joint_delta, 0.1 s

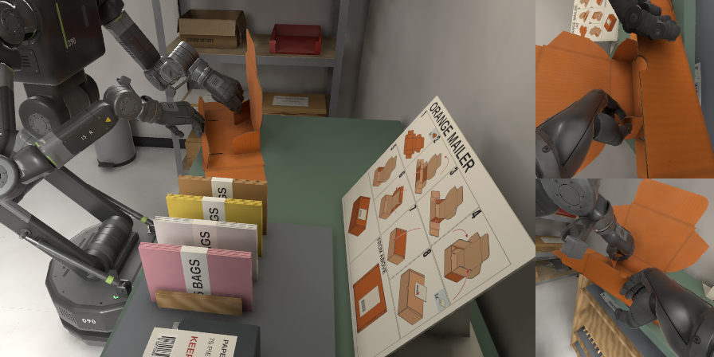R joints 9 38 -29 130 37 -53 24, 373 -73 865, 10 42 -90, 84 44 31, 27, tips 15 26 124, 21 68 125, 4 68 125, -12 68 122, -28 70 109. L joints 29 15 -45 114 -4 -79 -4, 493 66 865, 46 37 -81, -72 68 -9, 0, tips 16 -40 122, 17 -51 123, 7 -45 62, -10 -43 56, -22 -41 51. Torso joints 292. Base. Camera 699 -1024 1370, -8 82 -56, 99 11 1

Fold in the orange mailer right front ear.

R467426518536332390614508t500496500i500503500m500503500r499505500l500503500 L498501499494505503500500t505476489i507531478m500500501r500500499l500500500 B500500500
